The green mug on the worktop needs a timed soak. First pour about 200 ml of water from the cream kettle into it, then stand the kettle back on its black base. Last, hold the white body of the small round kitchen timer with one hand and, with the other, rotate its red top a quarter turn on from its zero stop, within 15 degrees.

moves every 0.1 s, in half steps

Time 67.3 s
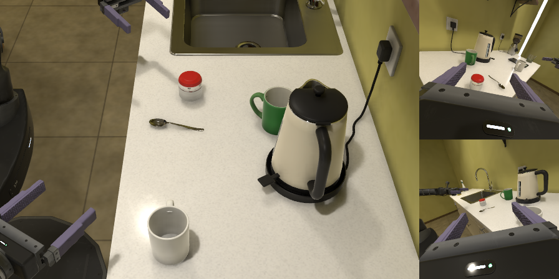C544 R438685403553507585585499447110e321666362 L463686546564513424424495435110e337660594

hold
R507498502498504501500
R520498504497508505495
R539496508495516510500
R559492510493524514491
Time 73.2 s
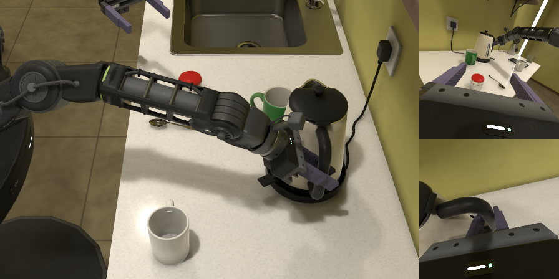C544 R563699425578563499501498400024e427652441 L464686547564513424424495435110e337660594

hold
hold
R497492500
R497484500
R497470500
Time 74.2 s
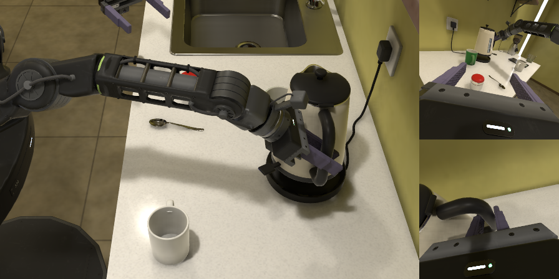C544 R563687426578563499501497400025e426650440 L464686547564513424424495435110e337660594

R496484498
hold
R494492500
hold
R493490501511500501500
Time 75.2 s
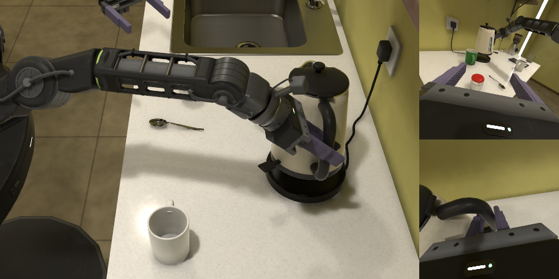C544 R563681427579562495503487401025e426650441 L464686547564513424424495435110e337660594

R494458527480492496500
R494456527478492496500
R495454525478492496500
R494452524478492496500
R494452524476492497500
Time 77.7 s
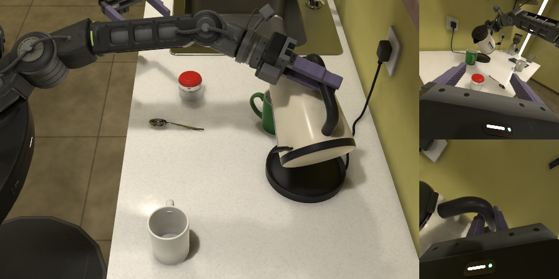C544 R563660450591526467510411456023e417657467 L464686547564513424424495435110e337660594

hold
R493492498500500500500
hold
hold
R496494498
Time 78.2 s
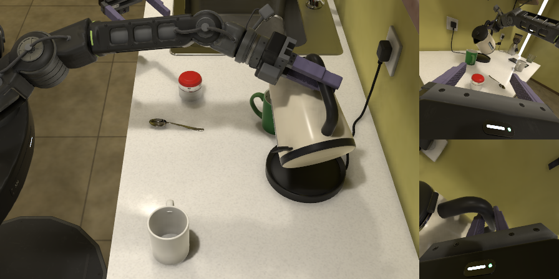C544 R563660450591526467510411456023e417657467 L464686547564513424424495435110e337660594

hold
hold
hold
hold
hold
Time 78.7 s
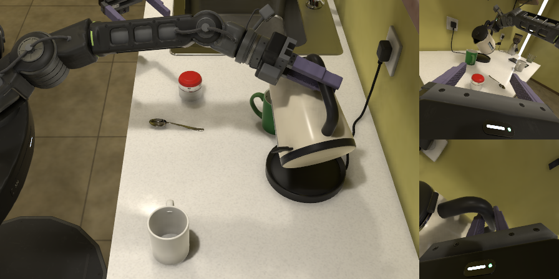C544 R563660450591526467510411456023e417657467 L464686547564513424424495435110e337660594

hold
hold
hold
R495492497500500500500
hold
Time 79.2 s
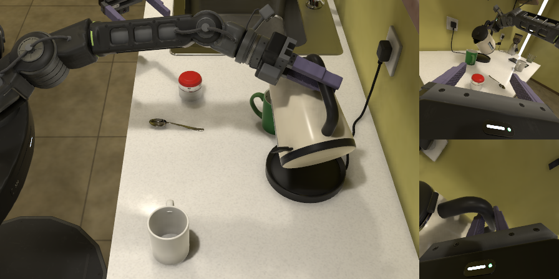C544 R563660450591526467510411456023e417657467 L464686547564513424424495435110e337660594

hold
hold
hold
hold
hold
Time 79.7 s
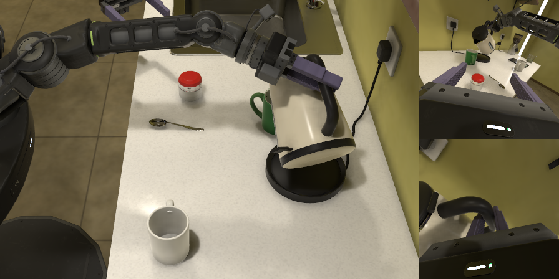C544 R563660450591526467510411456023e417657467 L464686547564513424424495435110e337660594

hold
hold
hold
hold
hold
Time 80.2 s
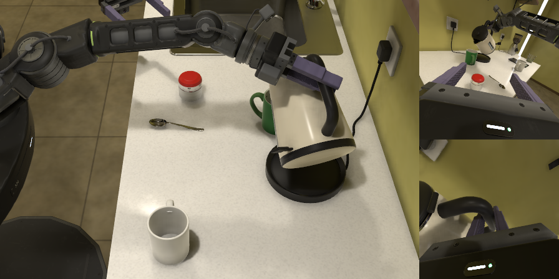C544 R563660450591526467510411456023e417657467 L464686547564513424424495435110e337660594

hold
R494492502499498498500
R492492509496498495500
R490494516492500494500
R490494519488500495500
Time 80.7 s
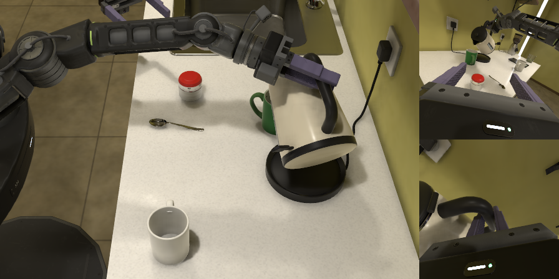C544 R562660453592521467507408461023e416659470 L464686547564513424424495435110e337660594

R489492518488500495500
R489490512489500496500
R492488509492500499500
R494486505493500498500
R493486504495500497500
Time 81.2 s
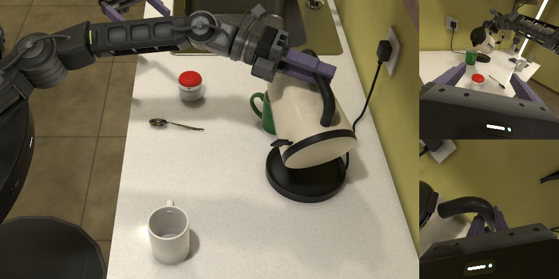C544 R561659456592516465505405469023e415662474 L464686547564513424424495435110e337660594

R494486505495500497500
R494484505495500497500
R494486502495500497500
R494488502494500500500
R493486504494500500500
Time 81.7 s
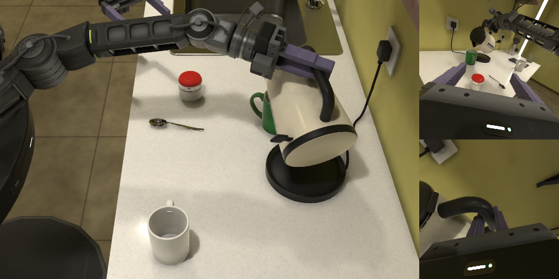C544 R561658458592513464504404474023e414664475 L464686547564513424424495435110e337660594

R494486502495500497500
R494486502495500497500
R494486502493500498500
R493486504493500498500
R494488502495500497500
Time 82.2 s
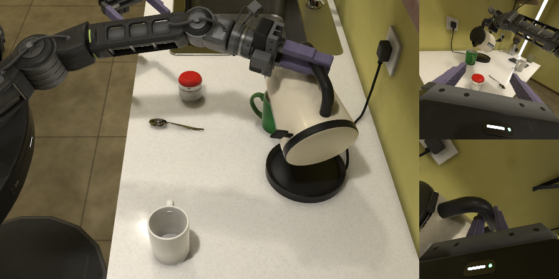C544 R560656460593510464502402479023e414665476 L464686547564513424424495435110e337660594

R495486504496500498500
R494486502494500500500
R494486502495498497500
R494488502493498495500
R494488502493500498500
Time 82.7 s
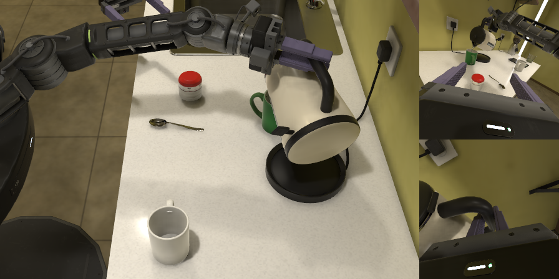C544 R560655462593507464500401483023e413666477 L464686547564513424424495435110e337660594

R493488504494502500500
R494486505495500497500
R495488504495500497500
R494488502493500498500
R494486502493500498500
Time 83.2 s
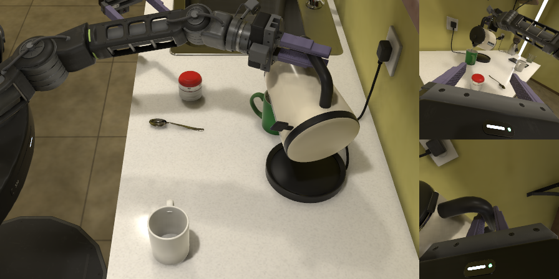C544 R559653463593504463499401487023e413667477 L464686547564513424424495435110e337660594

R494488502493500498500
R494490502
R496490501496500498500
hold
hold
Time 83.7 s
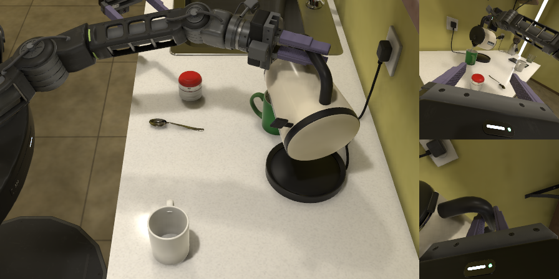C544 R559652464593503463499401489023e413667477 L464686547564513424424495435110e337660594

hold
hold
hold
R495492497
R495490497
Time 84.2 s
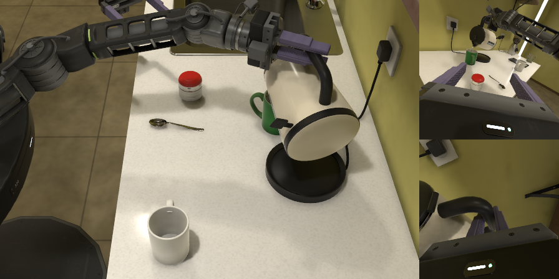C544 R559652464593503463499401489023e413667477 L464686547564513424424495435110e337660594

hold
hold
hold
hold
hold
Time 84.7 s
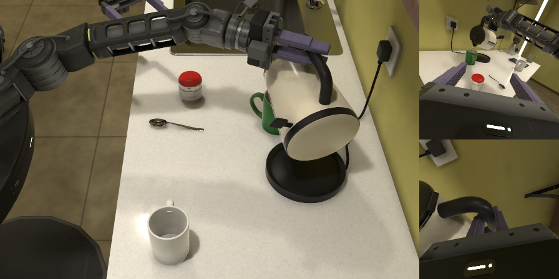C544 R559652464593503463499401489023e413667477 L464686547564513424424495435110e337660594

hold
hold
hold
hold
hold
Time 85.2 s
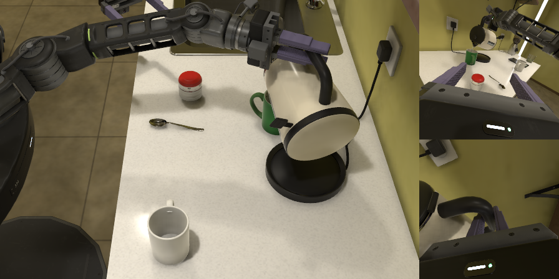C544 R559652464593503463499401489023e413667477 L464686547564513424424495435110e337660594

hold
hold
hold
R495494497
R498498491502500499500
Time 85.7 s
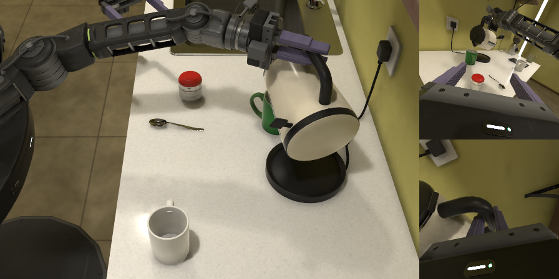C544 R559652464593503463499401488023e413667478 L464686547564513424424495435110e337660594

R500504484507500502500
R503512476514500504500
R503516470517500504500
R505520466520500504500
R505516464522500507500
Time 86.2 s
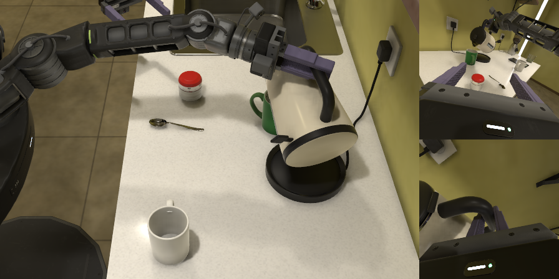C544 R561658457593514465504404471023e414664475 L464686547564513424424495435110e337660594

R505508464522500507500
R502498466522500504500
R502496475518500503500
R500492484511500504500
R498492491507500502500
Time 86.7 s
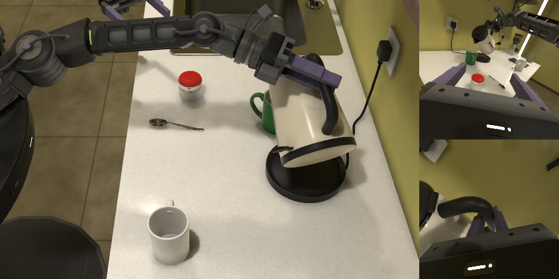C544 R563660450591525468509411456023e416657468 L464686547564513424424495435110e337660594

hold
R496494498
hold
R496494498503500500500
hold
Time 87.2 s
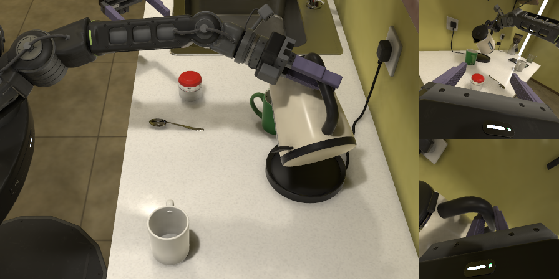C544 R563660451591525468509411455023e417657468 L464686547564513424424495435110e337660594

hold
R493492501499500498500
R494492505495500497500
R492494512489500496500
R489496518486500496500
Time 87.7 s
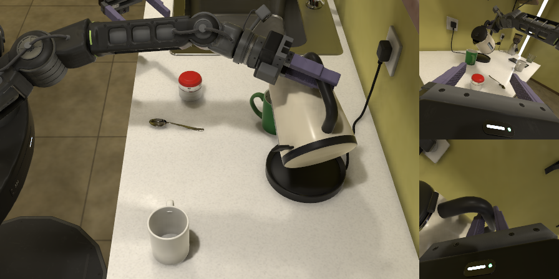C544 R562660453592521467506408461023e416659470 L464686547564513424424495435110e337660594

R489492520483500496500
R489488520483500496500
R490480519485500495500
R489476518486500496500
R491478514487500498500
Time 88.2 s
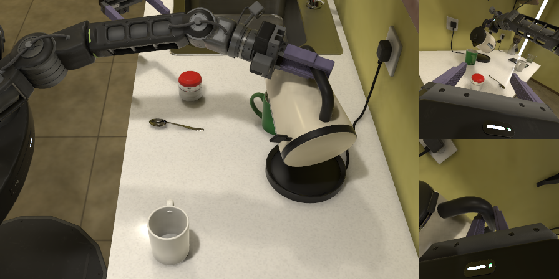C544 R560657459592513464504403475023e414663475 L464686547564513424424495435110e337660594

R492478512488498495500
R494482508490498495500
R494486505492500497500
R494486505493502498500
R494486505493500498500
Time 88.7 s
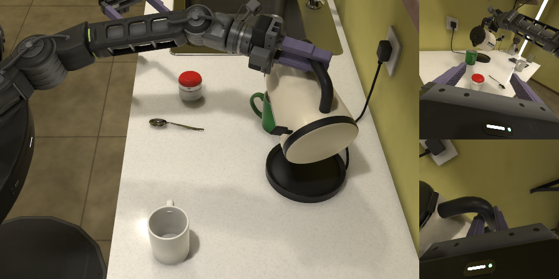C544 R560655461593508463501402481023e414665476 L464686547564513424424495435110e337660594

R493486504492500497500
R494488502492500497500
R495488504493500498500
R495486504493500498500
R493486504493500498500
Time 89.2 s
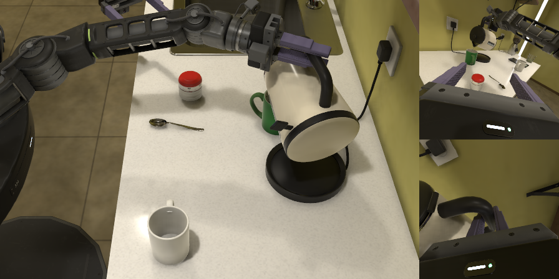C544 R559653463593505463500401487023e413667477 L464686547564513424424495435110e337660594

R493488504495500497500
R494490502495500497500
R496492501
hold
hold
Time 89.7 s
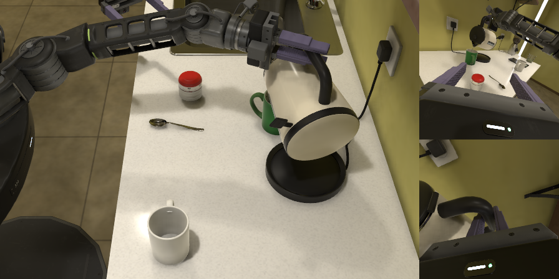C544 R559652464593503463499401489023e413667478 L464686547564513424424495435110e337660594

R496492498496500498500
R496492498
hold
R496494493500500500500
R499500487506500500500
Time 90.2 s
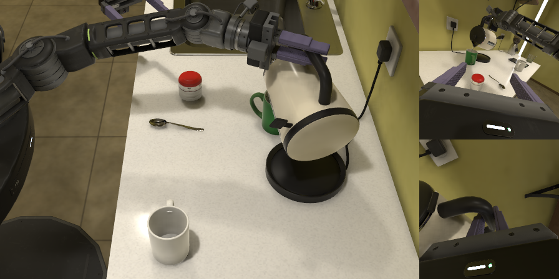C544 R559652464593503463499401489023e413667478 L464686547564513424424495435110e337660594

R502510477513500502500
R505520469518500506500
R507522462522500507500
R507520459525500507500
R506512458527500506500
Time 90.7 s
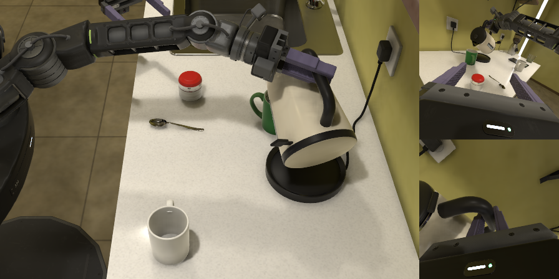C544 R562660455592518465506406467023e415662473 L464686547564513424424495435110e337660594

R506502458529500506500
R504490462533500508500
R503486463535504510500
R500488466535506507500
R497496466534508505500
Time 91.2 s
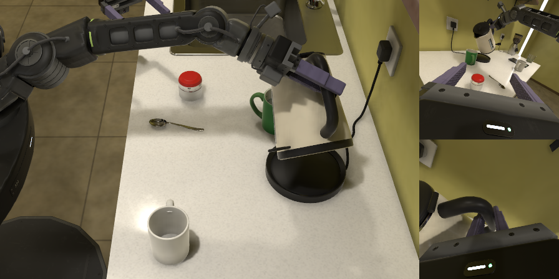C544 R563659445589536471511422438023e419653461 L464686547564513424424495435110e337660594

R495504467535510507500
R494516468538510507500
R497526469538510504500
R495534470536510505500
R494540468541510507500
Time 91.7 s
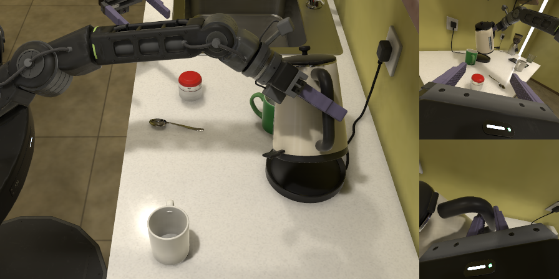C544 R563666437584548476509444417023e423651452 L464686547564513424424495435110e337660594

R494544468542508506500
R494546468541508504500
R493548471539510506500e509502477
R493544471541510504500e509502474
R493546471541510501500
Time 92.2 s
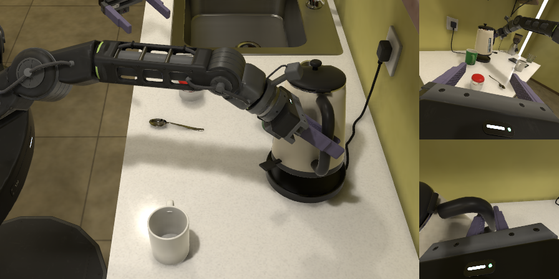C544 R563682428580558489501479402023e424650447 L464686547564513424424495435110e337660594

R493542474535508501500
R493540480528506502500
R495532488523504502500
R495518494
R494502500
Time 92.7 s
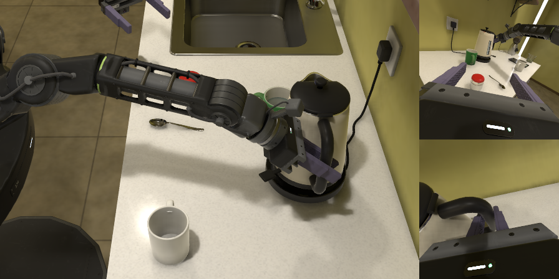C544 R563692424580560494497493400023e425650443 L464686547564513424424495435110e337660594

hold
hold
hold
hold
R494502500
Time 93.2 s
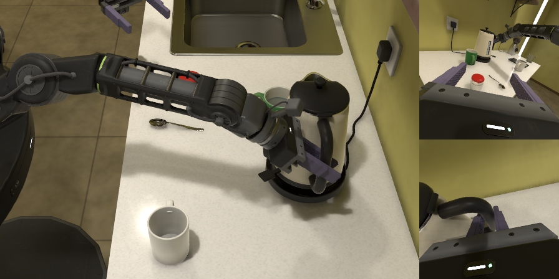C544 R563693425580560494497493400023e425650443 L464686547564513424424495435110e337661594

R494512500506500500500
R494516500508500501500
R494516500
R494510500
R496510501507498502533
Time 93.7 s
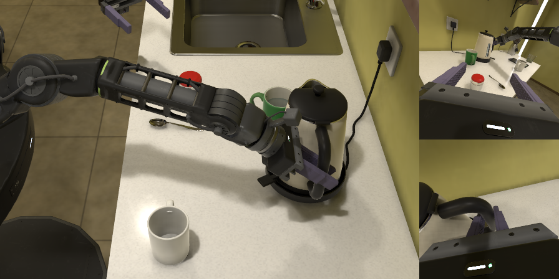C544 R563698425580560495497495400023e425650444 L464686547564513424424495435110e337660594

hold
hold
hold
R497504497
hold
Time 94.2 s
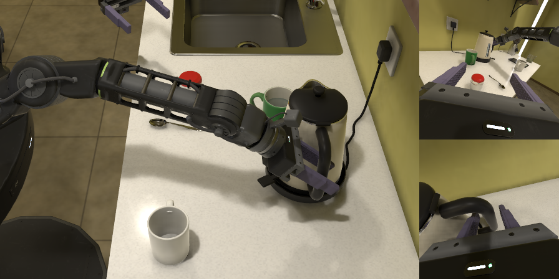C544 R563698425579561496498496400054e425651443 L464686547564513424424495435110e337661594

hold
hold
hold
hold
hold
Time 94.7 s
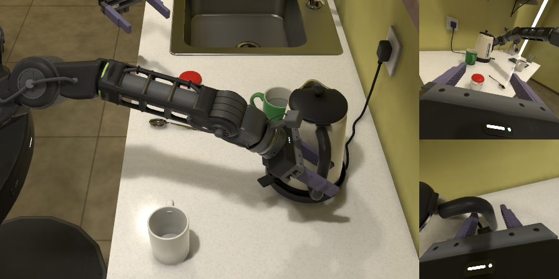C544 R563698425579561496498496400056e426651442 L464686547564513424424495435110e337661594

hold
R499500498
hold
hold
hold
